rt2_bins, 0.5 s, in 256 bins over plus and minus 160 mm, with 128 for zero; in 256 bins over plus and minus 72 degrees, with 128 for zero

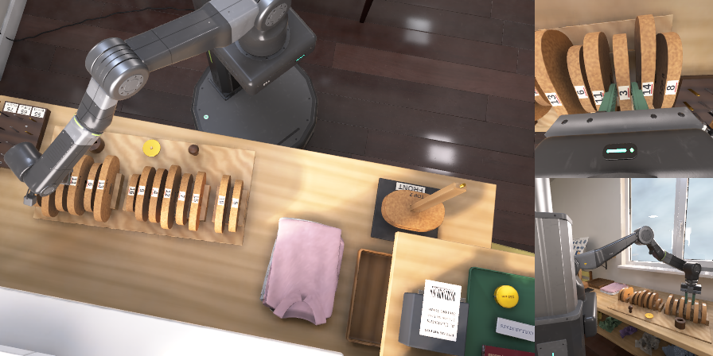R 27 -716 107, 0 0 -100, -72 -69 0, 26. Base. Camera 623 -439 1478, -16 14 -98, 62 78 1

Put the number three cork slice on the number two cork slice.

0 128 128 130 128 128 128 255 128 128 128
